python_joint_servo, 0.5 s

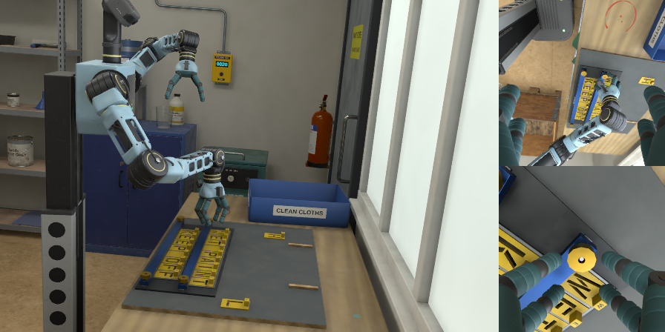R joints 31 31 -57 102 37 -94 21, 417 -136 55, 6 -6 -100, 84 55 1, 36, tips 18 -26 131, 19 26 131, -19 25 131, -19 -26 131. L joints 149 66 -114 133 -44 80 64, 302 141 444, -1 -34 -94, 100 0 -1, 112, tips 19 66 131, 19 -66 131, -19 -66 131, -19 66 131. Torso joints 846. Base. Camera 330 -1801 652, 12 97 -23, 99 -10 7
right.servo_j([0.533, 0.546, -0.996, 1.781, 0.650, -1.644, 0.359])
right.gripper.move(0.036)
right.move_thumb(0.018, -0.026, 0.131)
right.move_index(0.019, 0.026, 0.131)
right.move_middle(-0.019, 0.025, 0.131)
right.move_ring(-0.019, -0.026, 0.131)
left.servo_j([2.602, 1.148, -1.993, 2.315, -0.765, 1.390, 1.114])
left.gripper.move(0.112)
left.move_thumb(0.019, 0.066, 0.131)
left.move_index(0.019, -0.066, 0.131)
left.move_middle(-0.019, -0.066, 0.131)
left.move_ring(-0.019, 0.066, 0.131)
torso.move(0.846)
base.move(0.000, 0.000, 0.000)

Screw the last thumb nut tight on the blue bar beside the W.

right.servo_j([0.719, 0.618, -1.214, 1.766, 0.827, -1.445, -0.826])
right.move_middle(-0.019, 0.026, 0.131)
right.move_ring(-0.019, -0.025, 0.131)
